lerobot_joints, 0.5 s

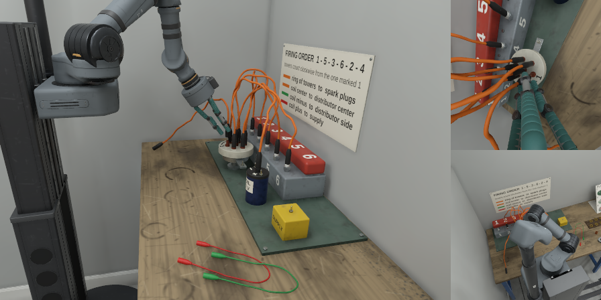R joints 69 -110 45 126 65 -34 26, 511 39 169, 57 -4 -82, -47 -83 -29, 20. Torso joints 942. Base. Camera 174 -991 515, 29 88 -37, 95 -31 3
{"j1.pos": 68.8, "j2.pos": -110.1, "j3.pos": 45.4, "j4.pos": 125.7, "j5.pos": 64.9, "j6.pos": -34.1, "j7.pos": 26.2, "grip.pos": 16, "t1.pos": 941.6, "forward.pos": 0.0, "left.pos": 0.0, "turn_left.pos": 0.0}

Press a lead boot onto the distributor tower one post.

{"j1.pos": 70.1, "j2.pos": -111.0, "j3.pos": 48.6, "j4.pos": 124.0, "j5.pos": 62.5, "j6.pos": -35.0, "j7.pos": 29.1, "grip.pos": 8, "t1.pos": 941.6, "forward.pos": 0.0, "left.pos": 0.1, "turn_left.pos": 0.0}
